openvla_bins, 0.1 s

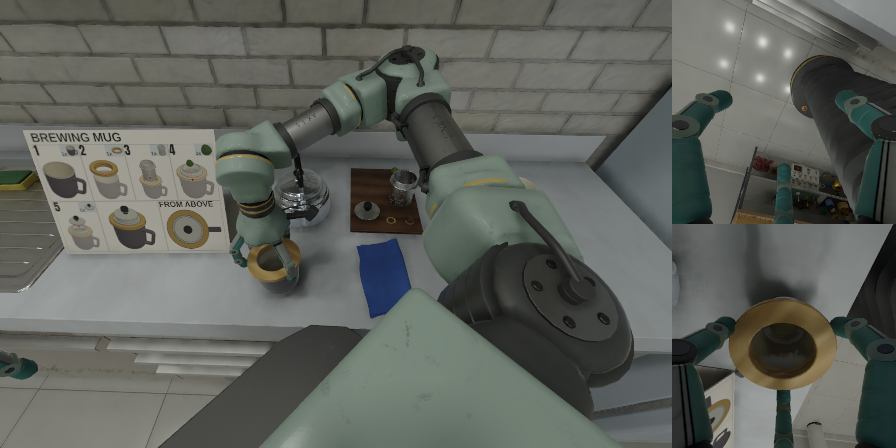R -132 70 566, 0 66 75, -31 71 -63, 106, tips 0 -62 147, 53 29 147, -52 29 147. L -383 196 255, 0 66 75, 64 -58 51, 117, tips 0 67 147, 57 -33 147, -57 -33 147. Base. Head -44 48. Camera 575, 0 -66 -75

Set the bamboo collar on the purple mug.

128 128 128 128 128 128 163 128 128 128 128 128 128 128 128 128 128 128 128 128 128 128 210 128 128 128 128 128 128 128 128 128 128 128 128 128 128
